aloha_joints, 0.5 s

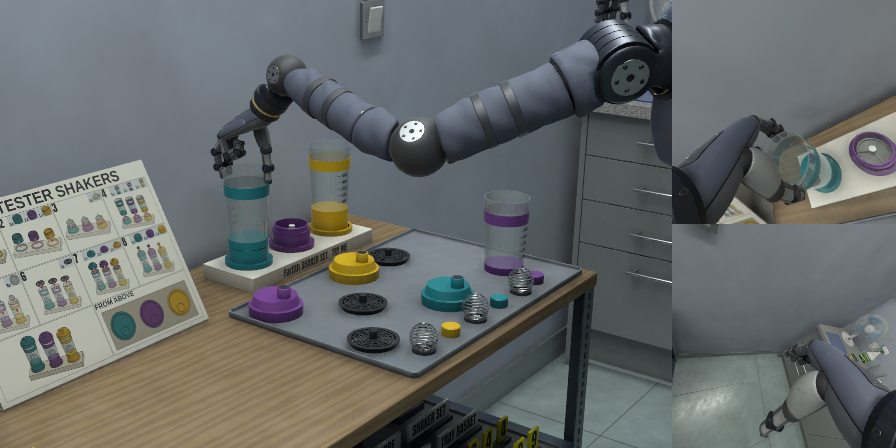R joints 100 19 -71 88 -116 98 -117, 588 -32 449, 0 0 -100, 100 0 0, 96, tips 15 -12 123, 21 106 124, 4 106 125, -13 107 122, -28 104 102. L joints 18 63 16 65 39 -71 16, 464 752 207, -1 0 -100, -69 -73 0, 79, tips 15 0 124, 24 -94 125, 6 -94 125, -10 -41 57, -22 -41 52. Torso joints 780. Base. Camera -1439 1007 738, 93 -21 -31, -22 -98 0
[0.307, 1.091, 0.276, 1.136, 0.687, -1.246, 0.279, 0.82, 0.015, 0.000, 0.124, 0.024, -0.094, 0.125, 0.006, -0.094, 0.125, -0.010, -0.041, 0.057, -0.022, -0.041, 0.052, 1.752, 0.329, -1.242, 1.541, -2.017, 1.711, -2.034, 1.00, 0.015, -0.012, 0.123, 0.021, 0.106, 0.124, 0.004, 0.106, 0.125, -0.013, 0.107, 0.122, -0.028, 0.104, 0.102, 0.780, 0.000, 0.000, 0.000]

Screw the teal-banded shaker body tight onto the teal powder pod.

[0.628, 1.128, 0.160, 0.689, 1.161, -1.305, -0.845, 0.66, 0.015, -0.023, 0.125, 0.023, -0.080, 0.126, 0.006, -0.082, 0.125, -0.010, -0.043, 0.056, -0.021, -0.042, 0.051, 1.753, 0.325, -1.243, 1.537, -2.018, 1.711, -2.035, 1.00, 0.015, -0.012, 0.123, 0.021, 0.106, 0.124, 0.004, 0.106, 0.125, -0.013, 0.107, 0.122, -0.028, 0.104, 0.102, 0.779, 0.000, 0.000, 0.000]
